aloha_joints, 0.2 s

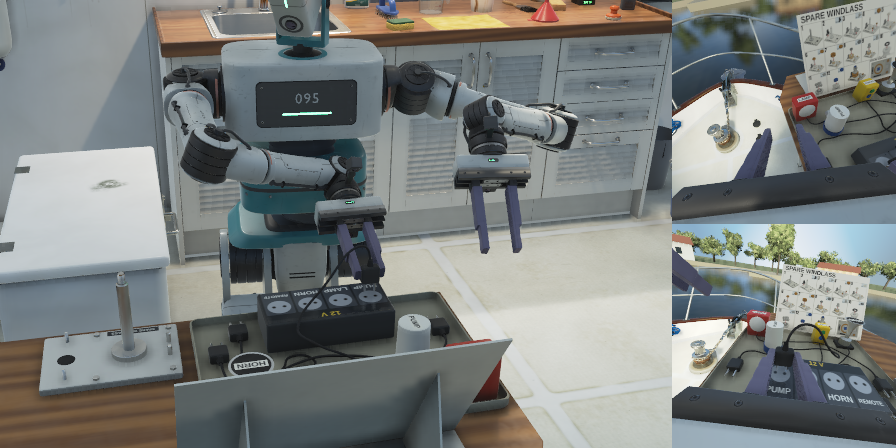R joints 88 -5 -113 115 -164 106 118, 465 76 115, 94 10 -33, 10 -99 0, 33. L joints 53 68 -41 128 -129 76 48, 541 292 191, 76 -6 -64, -7 -100 0, 44. Torso joints 319. Base. Camera 1799 -179 860, -89 13 -43, 14 99 1
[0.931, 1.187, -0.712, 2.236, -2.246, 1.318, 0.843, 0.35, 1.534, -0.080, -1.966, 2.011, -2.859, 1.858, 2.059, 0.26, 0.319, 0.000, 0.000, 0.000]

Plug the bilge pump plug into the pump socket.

[0.930, 1.188, -0.713, 2.236, -2.248, 1.316, 0.844, 0.35, 1.545, -0.096, -1.994, 1.997, -2.847, 1.845, 2.091, 0.00, 0.319, 0.000, 0.000, 0.000]
